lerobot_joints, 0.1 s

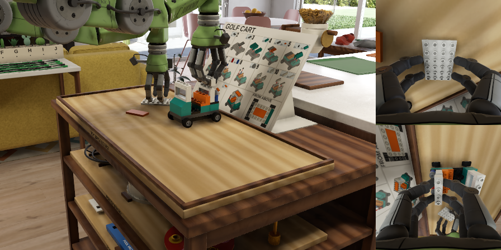R joints -19 44 26 36 130 134 -32, 644 -9 138, 0 0 -100, -100 -1 0, 9, tips 19 -12 146, 18 13 147, -18 12 146, -18 -13 146. L joints 1 13 52 31 140 119 9, 597 203 33, 0 0 -100, 65 76 0, 55, tips 18 35 135, 18 -36 135, -18 -35 135, -18 35 135. Torso joints 761. Base. Camera -14 -950 404, 50 80 -34, 85 -53 1
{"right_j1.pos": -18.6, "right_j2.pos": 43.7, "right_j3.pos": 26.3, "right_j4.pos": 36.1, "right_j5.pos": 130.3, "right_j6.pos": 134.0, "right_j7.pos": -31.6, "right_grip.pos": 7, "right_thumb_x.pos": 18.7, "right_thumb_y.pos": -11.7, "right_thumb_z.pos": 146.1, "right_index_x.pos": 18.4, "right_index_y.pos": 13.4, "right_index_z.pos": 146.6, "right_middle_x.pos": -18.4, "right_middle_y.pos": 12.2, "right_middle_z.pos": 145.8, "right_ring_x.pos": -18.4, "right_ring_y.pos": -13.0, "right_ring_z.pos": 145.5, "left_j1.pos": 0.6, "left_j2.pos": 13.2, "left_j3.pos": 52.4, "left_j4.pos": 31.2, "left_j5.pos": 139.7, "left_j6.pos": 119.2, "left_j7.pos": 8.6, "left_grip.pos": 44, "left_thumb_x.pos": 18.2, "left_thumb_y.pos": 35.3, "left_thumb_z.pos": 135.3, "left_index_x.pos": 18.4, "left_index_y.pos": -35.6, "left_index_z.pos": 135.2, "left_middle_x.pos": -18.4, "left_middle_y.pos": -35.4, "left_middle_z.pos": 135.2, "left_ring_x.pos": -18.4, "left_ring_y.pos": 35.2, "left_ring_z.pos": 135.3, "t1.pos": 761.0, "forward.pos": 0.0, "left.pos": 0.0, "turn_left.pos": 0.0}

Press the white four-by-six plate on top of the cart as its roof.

{"right_j1.pos": -18.8, "right_j2.pos": 42.9, "right_j3.pos": 26.7, "right_j4.pos": 36.4, "right_j5.pos": 130.4, "right_j6.pos": 133.7, "right_j7.pos": -32.8, "right_grip.pos": 0, "right_thumb_x.pos": 18.7, "right_thumb_y.pos": 10.4, "right_thumb_z.pos": 134.2, "right_index_x.pos": 18.4, "right_index_y.pos": -19.6, "right_index_z.pos": 127.6, "right_middle_x.pos": -18.4, "right_middle_y.pos": -18.8, "right_middle_z.pos": 127.8, "right_ring_x.pos": -18.4, "right_ring_y.pos": 16.1, "right_ring_z.pos": 129.5, "left_j1.pos": 0.9, "left_j2.pos": 12.9, "left_j3.pos": 52.2, "left_j4.pos": 31.4, "left_j5.pos": 139.9, "left_j6.pos": 118.8, "left_j7.pos": 8.6, "left_grip.pos": 44, "left_thumb_x.pos": 18.2, "left_thumb_y.pos": 35.0, "left_thumb_z.pos": 135.3, "left_index_x.pos": 18.4, "left_index_y.pos": -35.6, "left_index_z.pos": 134.7, "left_middle_x.pos": -18.4, "left_middle_y.pos": -35.7, "left_middle_z.pos": 134.9, "left_ring_x.pos": -18.4, "left_ring_y.pos": 35.5, "left_ring_z.pos": 135.4, "t1.pos": 761.0, "forward.pos": -0.2, "left.pos": 0.1, "turn_left.pos": 0.0}
